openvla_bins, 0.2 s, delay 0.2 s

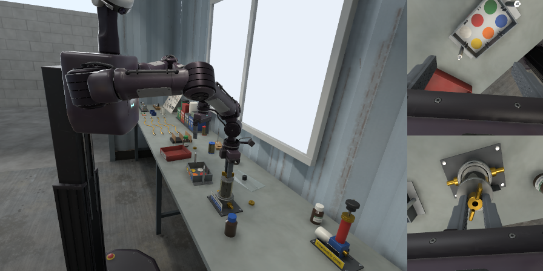R 107 165 969, -7 94 32, 23 33 -92, 20. L -12 -9 1207, -8 94 33, -53 24 -81, 110. Base. Camera 626, 7 -94 -32

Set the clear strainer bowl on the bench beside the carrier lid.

128 128 127 128 128 128 3 128 128 128 128 128 128 255 128 128 128
